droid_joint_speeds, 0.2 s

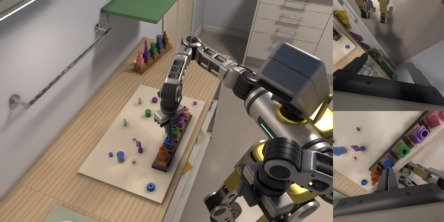R joints 105 71 -104 126 -86 87 128, 345 -273 953, -1 0 -100, -96 -28 0, 5. L joints -13 136 45 106 -40 97 -137, 329 234 1204, 0 0 -100, 0 100 0, 110. Torso joints 395. Base. Camera 640 445 1837, -26 -66 -70, -94 35 1

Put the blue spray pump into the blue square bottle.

[-0.16, 0.00, -0.08, 0.00, -0.18, -0.16, 0.01, 1.00, 0.00, 0.00, 0.00, 0.00, 0.00, 0.00, 0.00, 0.00, 0.000, 0.000, 0.000, 0.00]
